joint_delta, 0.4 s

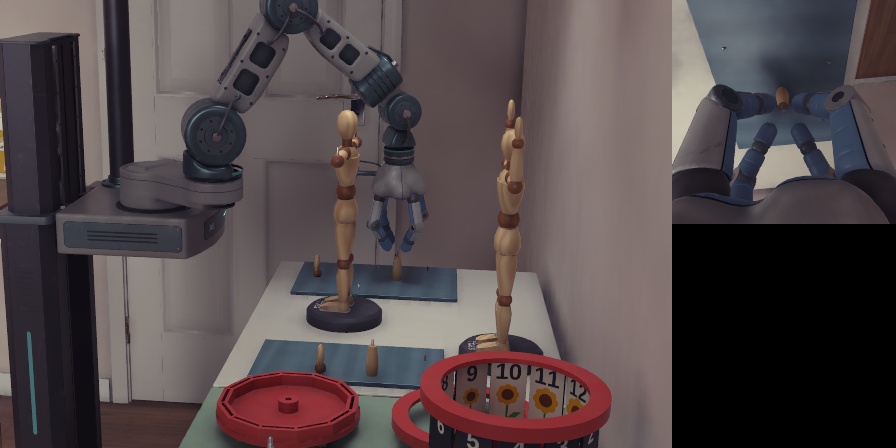R joints 34 -52 24 115 -3 39 -20, 537 37 91, 2 5 -100, 76 65 5, 31, tips 0 -25 157, 25 0 157, 0 25 157, -25 0 158. Torso joints 587. Base. Camera 620 -1902 631, -10 96 -25, 99 11 1

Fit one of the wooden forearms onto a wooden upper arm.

R499501521503501476498499t500500500i500500500m500500500r500500500 B500500500
